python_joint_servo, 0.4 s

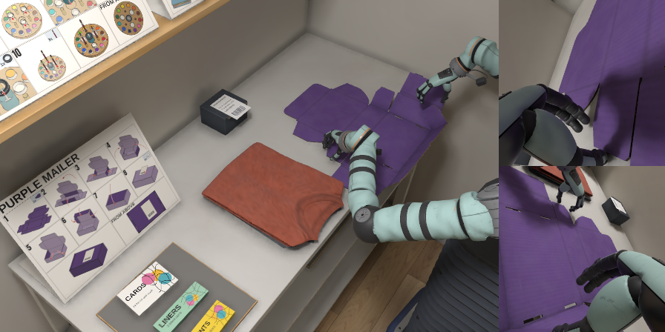R joints 30 47 -5 118 96 -104 27, 468 -242 123, 1 -2 -100, 73 69 0, 52, tips 13 7 104, 18 71 105, 3 72 105. L joints 53 31 -49 88 38 -68 47, 609 80 18, 28 14 -95, -85 50 -18, 33, tips 13 -17 105, 18 -63 105, 4 -62 105. Torso joints 240. Base. Camera -23 1058 1140, 49 -48 -72, -70 -71 0
right.servo_j([0.517, 0.829, -0.090, 2.056, 1.675, -1.822, 0.477])
right.gripper.move(0.052)
right.move_thumb(0.013, 0.007, 0.104)
right.move_index(0.018, 0.071, 0.105)
right.move_middle(0.003, 0.072, 0.105)
left.servo_j([0.923, 0.538, -0.858, 1.530, 0.657, -1.193, 0.829])
left.gripper.move(0.033)
left.move_thumb(0.013, -0.017, 0.105)
left.move_index(0.018, -0.063, 0.105)
left.move_middle(0.004, -0.062, 0.105)
torso.move(0.240)
base.move(0.000, 0.000, 0.000)

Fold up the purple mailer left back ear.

right.servo_j([0.593, 0.731, -0.192, 2.007, 1.566, -1.821, 0.528])
right.gripper.move(0.063)
right.move_thumb(0.013, 0.001, 0.104)
right.move_index(0.018, 0.077, 0.105)
right.move_middle(0.003, 0.076, 0.105)
left.servo_j([0.924, 0.538, -0.858, 1.532, 0.658, -1.195, 0.829])
left.gripper.move(0.035)
left.move_thumb(0.013, -0.016, 0.105)
left.move_index(0.018, -0.064, 0.105)
left.move_middle(0.004, -0.063, 0.105)
